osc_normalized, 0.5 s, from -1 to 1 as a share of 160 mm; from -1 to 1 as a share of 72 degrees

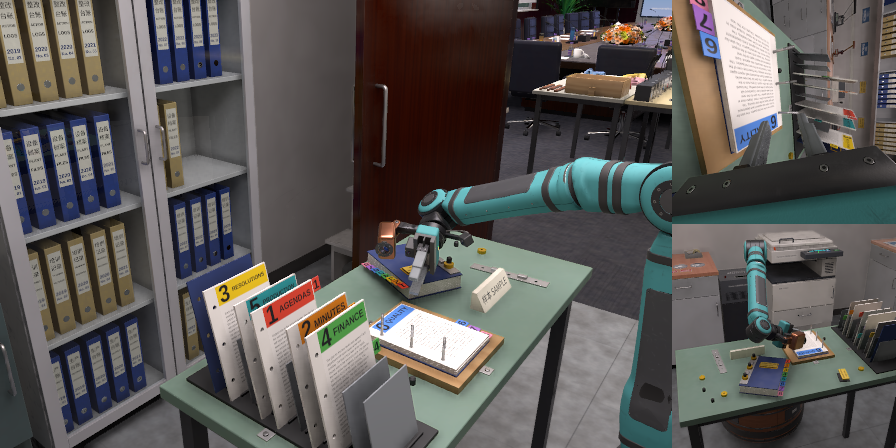R 519 185 104, -44 80 -42, -24 35 91, 38. Base. Camera -248 1011 695, 72 -58 -38, -62 -78 0

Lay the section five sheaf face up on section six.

[0.038, 0.460, 0.131, 0.140, -0.236, 0.059, 0.60, 0.000, 0.000, 0.000]
